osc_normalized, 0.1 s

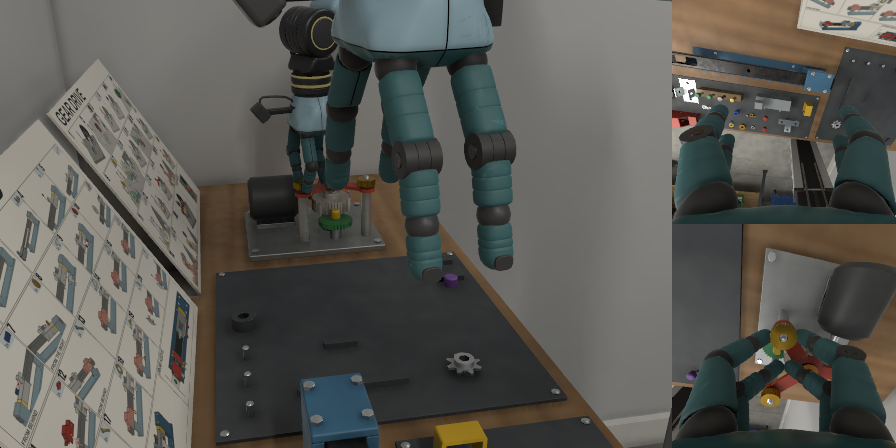R 373 -440 959, 0 0 -100, 5 -100 0, 22, tips 19 -19 131, 19 19 131, -19 8 127, -19 -8 127. L 489 163 1156, 0 0 -100, 0 -100 0, 112, tips 19 66 131, 19 -66 131, -19 -66 131, -19 66 131. Base. Camera 627 473 1286, -28 -88 -39, -95 31 -2

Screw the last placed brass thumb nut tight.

[0.009, 0.022, 0.000, -0.005, 0.000, -0.328, 0.87, 0.000, 0.000, 0.000, 0.000, 0.000, 0.000, 0.000, 0.009, 0.001, 0.000, -0.005, 0.007, 0.000, 0.000, 0.000, 0.000, 0.000, 0.000, -1.00, 0.000, 0.000, 0.000, 0.000, 0.000, 0.000, 0.000, 0.000, 0.000, 0.000, 0.000, 0.000, 0.000, 0.000, 0.000]
